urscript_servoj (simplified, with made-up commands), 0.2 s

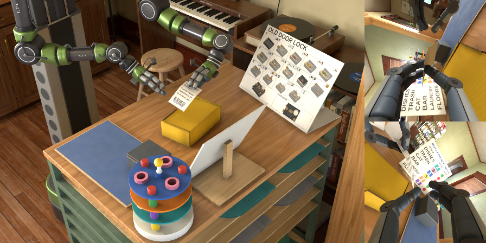R joints -35 -10 104 -16 -49 63, 553 -27 192, 98 -11 -17, 9 -50 86, 15, tips 0 -17 145, 12 15 147, -12 16 147. L joints 7 27 54 45 -91 -87, 629 71 184, 12 -99 -9, -22 6 -97, 0, tips 0 5 145, 12 -7 146, -12 -8 146. Torso joints 788. Base. Camera 1597 -1097 1160, -53 60 -60, 77 64 -4
right: servoj([-0.6152, -0.1724, 1.8137, -0.2733, -0.8578, 1.0961])
right: rq_move(224)
right: set_thumb([0.000, -0.017, 0.145])
right: set_index([0.012, 0.015, 0.147])
right: set_middle([-0.012, 0.016, 0.147])
left: servoj([0.1235, 0.4782, 0.9374, 0.7834, -1.5940, -1.5200])
left: rq_move(255)
left: set_thumb([0.000, 0.005, 0.145])
left: set_index([0.012, -0.007, 0.146])
left: set_middle([-0.012, -0.008, 0.146])
set_torso([0.788])
set_base([0.000, 0.000, 0.0000])

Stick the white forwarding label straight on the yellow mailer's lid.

right: servoj([-0.5308, -0.1385, 1.8693, -0.0422, -0.9681, 1.2048])
right: set_index([0.012, 0.016, 0.147])
left: servoj([0.1044, 0.4464, 1.0370, 0.7011, -1.5844, -1.4885])
left: set_thumb([0.000, -0.007, 0.139])
left: set_index([0.012, 0.002, 0.142])
left: set_middle([-0.012, 0.002, 0.142])
set_base([0.000, 0.000, -0.0002])
